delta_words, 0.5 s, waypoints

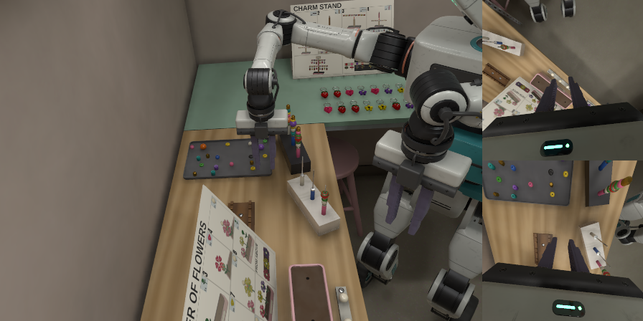R 3 724 809, 1 100 -1, 100 -1 -10, 29. L 241 565 454, 0 100 0, 75 0 -66, 30. Base. Camera 864, -6 66 75, 100 9 0

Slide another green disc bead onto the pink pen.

R left 142 down 60 away 106 tipaway 1 cw 4 L right 0 B500500500
